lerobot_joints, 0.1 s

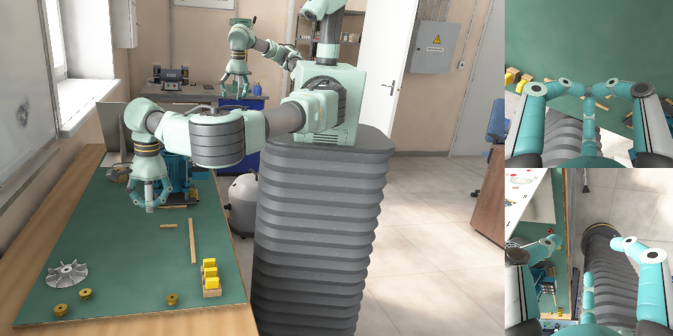R joints 135 80 -112 122 -121 133 4, 330 -411 317, 0 0 -100, -99 17 0, 73, tips 0 -51 147, 37 21 147, -35 20 147. L joints 85 57 -91 108 -127 104 7, 465 310 137, 0 0 -100, 98 -20 0, 12, tips 0 14 133, 12 -7 133, -12 -7 133. Torso joints 451. Base. Camera 177 1104 576, 4 -93 -36, -100 -7 6
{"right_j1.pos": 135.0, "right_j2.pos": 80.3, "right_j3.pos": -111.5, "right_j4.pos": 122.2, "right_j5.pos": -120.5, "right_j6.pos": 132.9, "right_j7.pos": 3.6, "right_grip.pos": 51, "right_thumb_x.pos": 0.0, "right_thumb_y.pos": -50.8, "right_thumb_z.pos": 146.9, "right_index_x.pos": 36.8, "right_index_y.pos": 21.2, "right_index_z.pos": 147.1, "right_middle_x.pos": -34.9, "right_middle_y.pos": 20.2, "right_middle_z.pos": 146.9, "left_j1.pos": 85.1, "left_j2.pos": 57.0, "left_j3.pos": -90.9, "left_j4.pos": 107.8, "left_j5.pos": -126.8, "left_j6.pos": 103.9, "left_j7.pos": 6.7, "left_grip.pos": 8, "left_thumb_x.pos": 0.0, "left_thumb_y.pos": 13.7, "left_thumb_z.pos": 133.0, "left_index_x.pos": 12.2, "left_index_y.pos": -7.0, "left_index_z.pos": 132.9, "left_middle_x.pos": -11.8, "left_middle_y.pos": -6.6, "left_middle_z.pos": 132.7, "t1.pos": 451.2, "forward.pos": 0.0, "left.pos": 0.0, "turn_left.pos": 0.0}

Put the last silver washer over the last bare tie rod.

{"right_j1.pos": 136.3, "right_j2.pos": 79.9, "right_j3.pos": -112.1, "right_j4.pos": 121.7, "right_j5.pos": -120.4, "right_j6.pos": 133.8, "right_j7.pos": 2.9, "right_grip.pos": 36, "right_thumb_x.pos": 0.0, "right_thumb_y.pos": -39.8, "right_thumb_z.pos": 147.0, "right_index_x.pos": 25.8, "right_index_y.pos": 15.2, "right_index_z.pos": 147.0, "right_middle_x.pos": -23.9, "right_middle_y.pos": 14.2, "right_middle_z.pos": 146.9, "left_j1.pos": 89.5, "left_j2.pos": 47.6, "left_j3.pos": -92.0, "left_j4.pos": 106.2, "left_j5.pos": -124.9, "left_j6.pos": 106.4, "left_j7.pos": 11.7, "left_grip.pos": 0, "left_thumb_x.pos": 0.0, "left_thumb_y.pos": 9.9, "left_thumb_z.pos": 130.8, "left_index_x.pos": 6.7, "left_index_y.pos": -3.9, "left_index_z.pos": 128.9, "left_middle_x.pos": -6.7, "left_middle_y.pos": -3.5, "left_middle_z.pos": 128.7, "t1.pos": 444.9, "forward.pos": 0.0, "left.pos": 0.0, "turn_left.pos": 0.0}
